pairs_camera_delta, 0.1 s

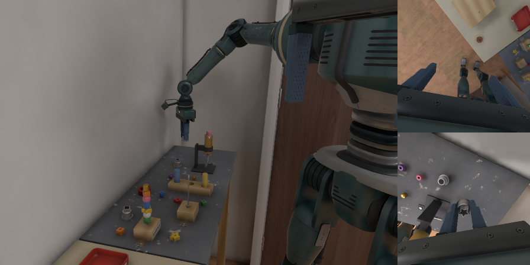R -61 14 1136, -2 96 27, -38 -26 89, 25. L 136 -31 250, -3 96 28, -40 -27 88, 110. Base. Camera 445, 3 -96 -28

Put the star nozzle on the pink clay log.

R: position x=+27 y=-32 z=-35 rotation rx=-0.4 ry=+0.5 rz=-0.2 grip=-4 | L: position x=+0 y=+0 z=+0 | base forward=+0 left=+0 turn_left=+0.0
